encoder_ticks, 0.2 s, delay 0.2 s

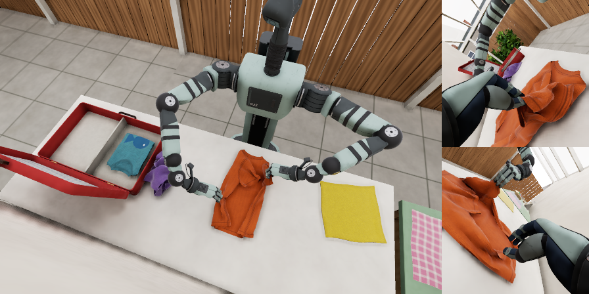R joints 102 33 51 75 1 -51 -102, 547 -77 99, -2 35 -94, -4 94 35, 16, tips 13 25 105, 18 53 105, 3 54 105, -11 54 102. L joints 111 66 56 124 22 -28 -112, 375 119 116, 0 -34 -94, -1 94 -34, 0, tips 12 -31 106, 18 -40 105, 3 -39 106, -11 -38 102. Torso joints 688. Base. Camera 826 46 1082, -46 -16 -87, -33 94 0
3209,2418,2631,2896,2059,1468,890,16,13,25,105,18,53,105,3,54,105,-11,54,102,3315,2804,2683,3455,2298,1728,776,0,12,-31,106,18,-40,105,3,-39,106,-11,-38,102,688,0,0,2048

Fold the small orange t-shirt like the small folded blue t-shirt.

3209,2418,2630,2898,2059,1470,890,16,13,25,104,18,53,105,4,54,105,-11,54,102,3314,2798,2685,3454,2295,1731,781,0,13,-42,103,18,-35,103,4,-37,104,-10,-39,102,688,0,0,2048
